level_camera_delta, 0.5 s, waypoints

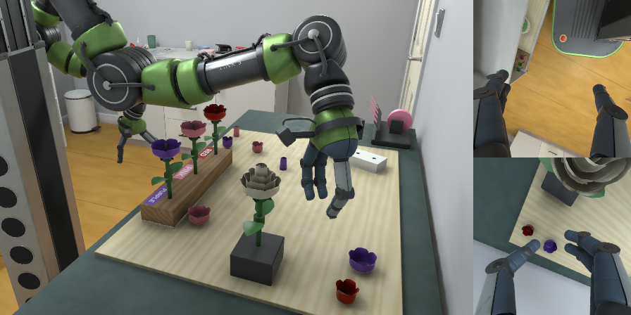R 141 312 518, -1 100 1, -25 -1 97, 37, tips 0 -27 145, 12 27 146, -12 27 146. L -325 540 1172, 15 99 0, -99 15 1, 126, tips 0 75 145, 12 -74 147, -12 -74 147. Base. Camera 1308, 0 42 91, 100 0 0

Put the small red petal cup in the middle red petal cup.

R534576430499537499501t500500500i500500500m500500500 L500500500 B500500500
